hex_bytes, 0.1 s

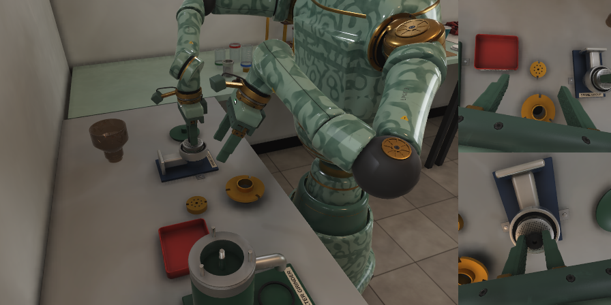R -111 510 825, 0 100 0, -34 0 94, 24. L -21 406 625, -49 87 -5, -10 0 99, 76. Base. Camera 604, -1 56 83, 100 1 0

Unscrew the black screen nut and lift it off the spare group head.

800800800800800800D4F8008008008008008004F2800800800
